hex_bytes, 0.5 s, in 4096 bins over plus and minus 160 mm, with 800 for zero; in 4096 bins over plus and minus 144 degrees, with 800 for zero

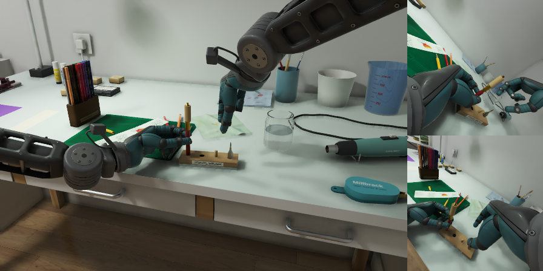R 40 266 636, -20 98 5, -5 -6 100, 18, tips 15 23 124, 15 70 126, 6 44 75, -10 40 66. L -41 316 649, 100 3 -1, -1 -1 -100, 4, tips 16 -39 124, 22 -59 123, 5 -58 122, -10 -40 67. Base. Camera 372, 0 43 90, 100 0 0

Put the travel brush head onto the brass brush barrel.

70F7C4947839787780CDF800800800800800800800800800800800800800800800800800800FFF800800800800800800800800800800800800800800800
